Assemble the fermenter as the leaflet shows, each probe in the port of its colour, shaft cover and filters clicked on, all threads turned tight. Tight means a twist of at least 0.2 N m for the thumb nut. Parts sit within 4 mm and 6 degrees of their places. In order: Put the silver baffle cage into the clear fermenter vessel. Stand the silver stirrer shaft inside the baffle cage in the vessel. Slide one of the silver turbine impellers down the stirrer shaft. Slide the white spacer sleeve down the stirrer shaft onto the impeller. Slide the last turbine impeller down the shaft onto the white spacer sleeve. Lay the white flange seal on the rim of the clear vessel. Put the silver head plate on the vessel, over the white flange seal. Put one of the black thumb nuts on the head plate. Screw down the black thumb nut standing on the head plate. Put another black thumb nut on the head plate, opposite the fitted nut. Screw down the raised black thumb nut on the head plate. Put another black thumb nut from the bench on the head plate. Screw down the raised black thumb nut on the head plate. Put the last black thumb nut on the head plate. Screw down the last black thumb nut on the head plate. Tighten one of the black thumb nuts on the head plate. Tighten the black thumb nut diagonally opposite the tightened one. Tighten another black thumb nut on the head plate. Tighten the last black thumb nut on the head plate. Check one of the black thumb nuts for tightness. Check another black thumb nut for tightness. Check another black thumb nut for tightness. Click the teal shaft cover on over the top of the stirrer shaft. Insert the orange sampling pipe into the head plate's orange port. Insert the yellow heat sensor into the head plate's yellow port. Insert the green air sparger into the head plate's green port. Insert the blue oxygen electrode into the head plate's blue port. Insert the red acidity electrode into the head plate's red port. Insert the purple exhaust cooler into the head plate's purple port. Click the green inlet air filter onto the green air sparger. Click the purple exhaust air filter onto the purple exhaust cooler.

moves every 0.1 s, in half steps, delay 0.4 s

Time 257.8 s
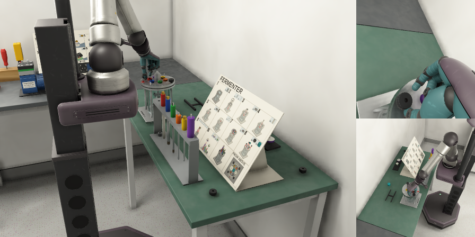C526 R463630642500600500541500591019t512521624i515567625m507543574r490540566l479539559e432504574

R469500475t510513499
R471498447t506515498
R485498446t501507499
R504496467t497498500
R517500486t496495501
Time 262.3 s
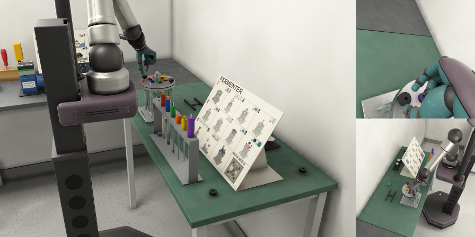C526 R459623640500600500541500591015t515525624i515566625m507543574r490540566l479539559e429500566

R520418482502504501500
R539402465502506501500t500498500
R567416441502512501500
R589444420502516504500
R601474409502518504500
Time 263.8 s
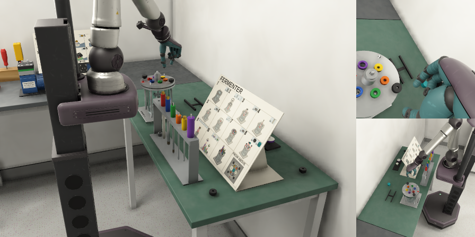C526 R489608615496600504557499582023t515520624i515573625m507543574r490540566l479539559e446492538

R601512409503518503500
R607512401503520503500
R609512393503520503500
R606514387503522503500
R596514380505522504500
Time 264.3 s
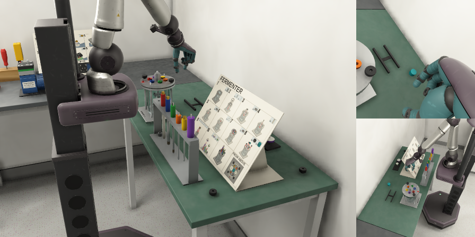C526 R505610602495600506564499577023t515520624i515573625m507543574r490540566l479539559e453492533

R589516373505522504500
R576516366505524504500
R566516360503524503500
R553516354503524503500
R541516350506524502500
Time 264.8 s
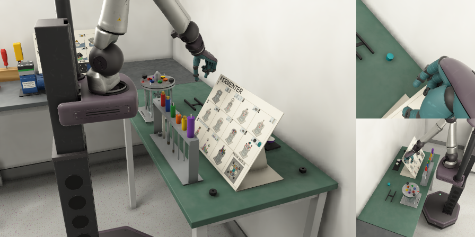C526 R525613582493599509574499567023t515520624i515573625m507543574r490540566l479539559e464495523

R528516347506524502500
R515518347506524502500
R502518346503524503500
R491518347503524503500
R484516347506524502500
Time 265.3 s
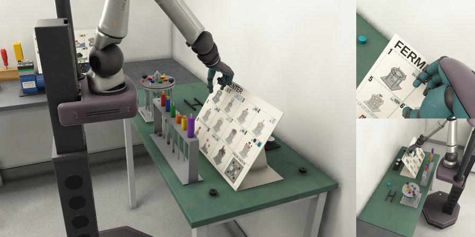C526 R537616555492599513584499555023t515520624i515573625m507543574r490540566l479539559e467498511

R476516346506524502500
R474516346506522502500
R472516348504522501500
R472516348503522503500e486514460
R472516348503522503500e491516461
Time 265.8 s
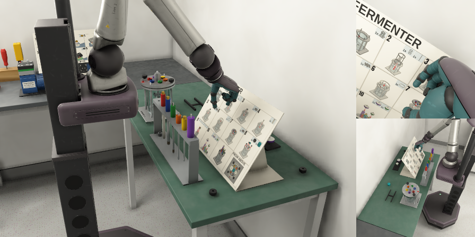C526 R538620525493598518592499540023t515520624i515573625m507543574r490540566l479539559e464500500

R473524351505522504500
R472534355506522502500
R474558368504522501500
R475584386504518501500
R481612417502514501500
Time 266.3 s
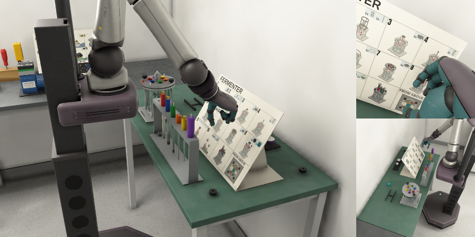C526 R533623496495597522597499526023t515520624i515573625m507543574r490540566l479539559e460503491

R485632449502510501500
R491638477
R494638498
R495616506
R497592510
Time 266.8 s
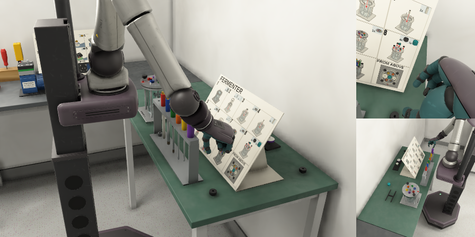C526 R529637473497597526599500514023t515520624i515573625m507543574r490540566l479539559e461512476

R498556509
R498530506
hold
hold
hold
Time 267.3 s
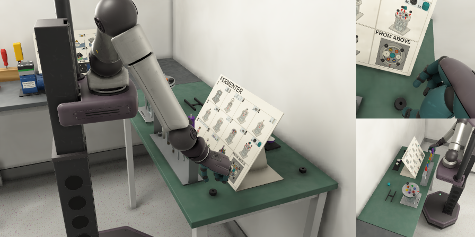C526 R528660472497596526599500512023t515520624i515573625m507543574r490540566l479539559e463532458

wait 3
R499498504
hold
hold
R497498503
hold
hold
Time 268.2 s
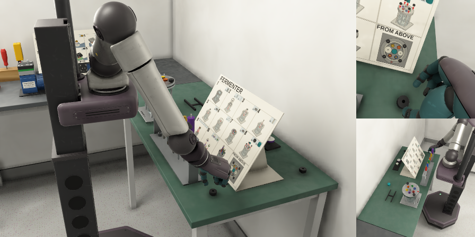C526 R528663472497596526599500512023t515520624i515573625m507543574r490540566l479539559e462536456

R499502502
R497514503
R498530506
R498542506
R498546506t500505500i499496500
R499544507
R499536507497500500500t500505500i500496500
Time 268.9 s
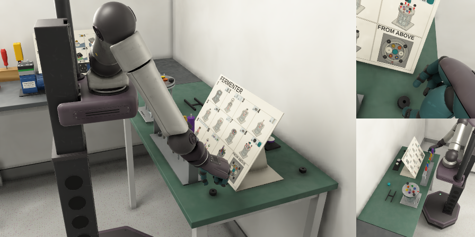C526 R528663473497596526599500512023t515520624i515573625m507543574r490540566l479539559e462537455

R498524506t500504500i500495500e500526490
R497514503t500504500i500495500
Rt500504500i500495500
Rt500504500i500495500
R499500502t500503499i500496499
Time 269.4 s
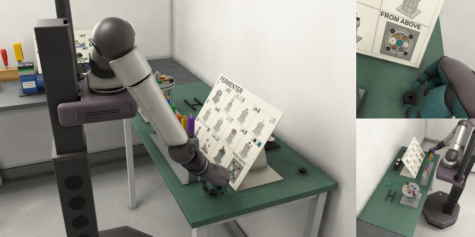C526 R528672474497596526599500512017t515525624i515570625m507543574r490540566l479539559e461545451

Rt501508498i502491498m500500498r500501498l500500498
Rt501513496i502487496m500500497r500500497
Rt501514496i502487496m500500497l501500497
R499496502t501515496i502486496m500500497r500500497
R499476502t501514496m500500497r500500497l501501497
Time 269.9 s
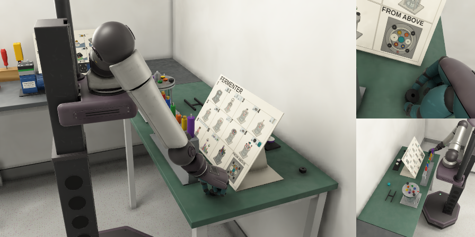C526 R528673474497597525599500512011t515528625i515566626m507543574r490540566l479539559e461547450

R500452500m500500497r500500497
R500428497m500500497r500500497l500500498
R498414499m500500497r500500497l500500498
R500408497
R500406497m500500497r499501498l500501498
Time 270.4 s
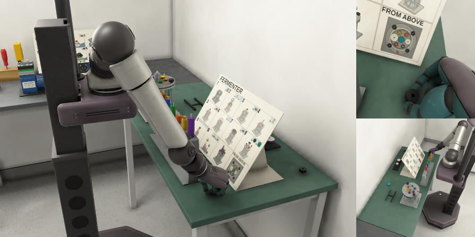C526 R528673474497597525599500512010t515529624i515565625m507543569r490540562l479539556e461546451

R500404497
R498404499
R498404499m500501499r500501499l500501499e501418571
R498404496e499424574
R498404496
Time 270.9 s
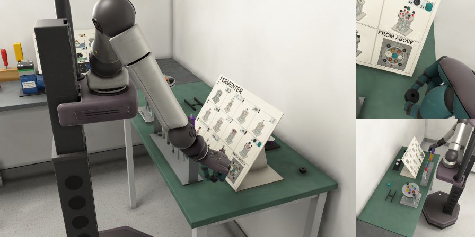C526 R528657473497597525599500512010t515530624i515565625m507543565r490540558l479540553e461531459

R500404497r500502499
R500404497
R498404499
R497404503502498501500
R495404512502494501500
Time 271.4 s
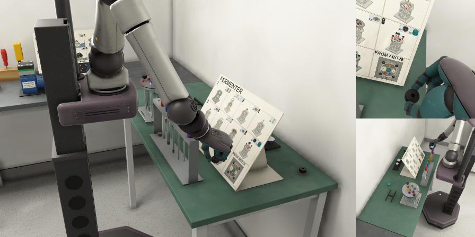C526 R528639472497597525599500512010t515530624i515565625m507544563r490541557l478541551e461515472

R492410525500488500500
R488416542500480500500
R483428571500470500500
R477440597500458500500
R469462622502448501500
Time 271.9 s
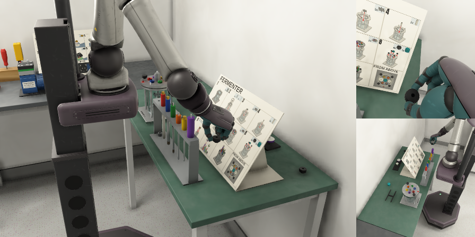C526 R528620472496597525599500513010t515530624i515565625m507544563r490543556l478541551e457504486

R465482640502442501500
R465498647502440501500
R464506651500438500500
R464510651501436498500
R462510653503436500500
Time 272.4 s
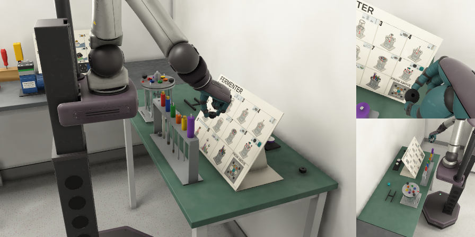C526 R525607485492597523594500533010t515530624i515565625m507544563r490543556l478541551e453497499

R462510653502436501500
R461512652502438501500
R459512653500438500500
R461512652500438500500
R461510652500438500500
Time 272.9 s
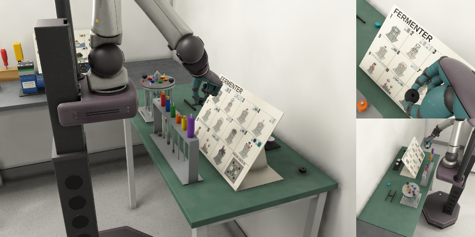C526 R518608514483597518573500568010t515530624i515565625m507544563r490543556l478541551e453495506

R462510653503438500500
R459510653503436500500
R459510653503436500500
R459510653501438498500
R459510653501438498500
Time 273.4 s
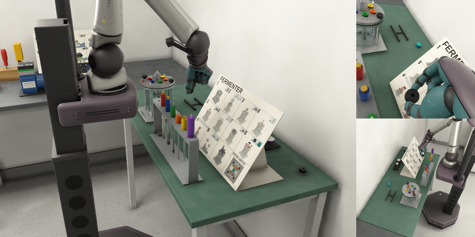C526 R510610543476597509538501592010t515530624i515565625m507544563r490543556l478541551e457495510

R461510652500438500500
R459510653500438500500
R459510653502438501500
R458512652503438500500
R458512652503438500500
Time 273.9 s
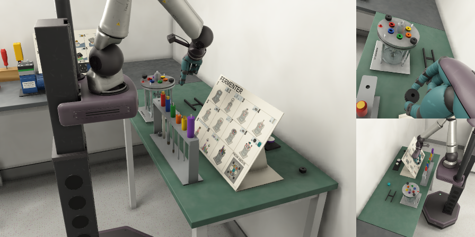C526 R503612573474597499497501600010t515530624i515565625m507544563r490543556l478541551e471499512

R458512652501438498500
R456510651501438498500
R456510651500438500500
R456510651500438500500
R458512649500438500500
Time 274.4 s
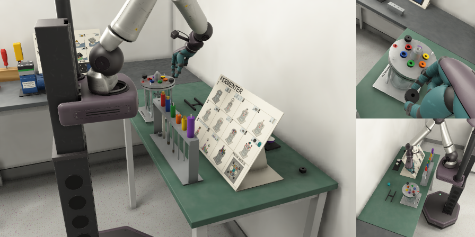C526 R495615602477597488456500590010t515530624i515565625m507544563r490543556l478541551e491508526

R460516643501440498500
R461522629501446498500
R472530594501460498500
R481536557500476500500t502513497m500501500
R491530524
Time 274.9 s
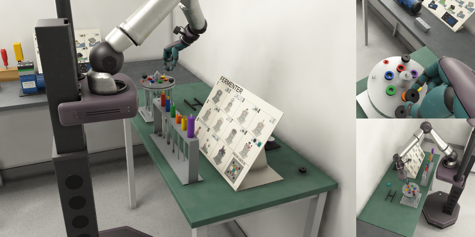C526 R488617632483596480423500564010t515530624i515565625m507544563r490543556l478541551e502523553

hold
R497506500
hold
R498500499501500498500
hold
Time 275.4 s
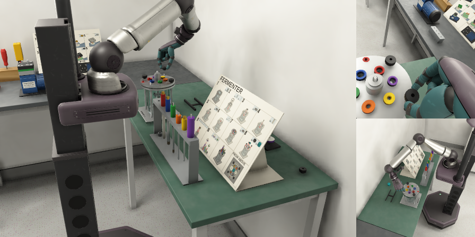C526 R483622650489596476409500542011t516529624i515565625m507545563r490543556l478541551e501537574

hold
R499506494
R498514493503500500500
R498520493
R498520493
R498518496
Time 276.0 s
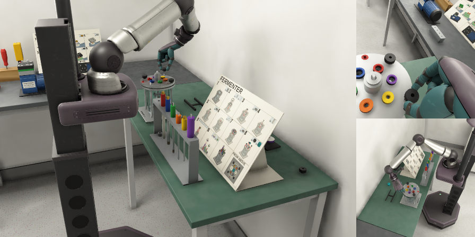C526 R483623650490597476409500541011t517529624i515565625m507545563r490543556l478541551e501538575

R500516497
R500512497t500514496i502486496
hold
hold
hold
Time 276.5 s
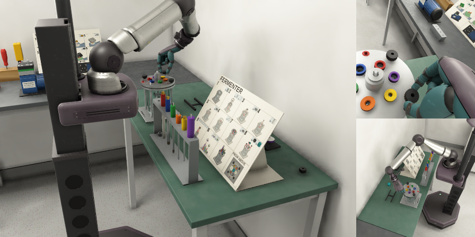C526 R483627650490597477409500541011t517529624i515565625m507545563r490543556l478541551e502539574

Rt499510497i501489497
Rt500503499i501496499
Rt500499500i500501500
Rt500497500i500503500
Rt500496500i500503500
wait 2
Rt499499500m500499504r500498504l500500502
Rm500499506r500499503l500499503
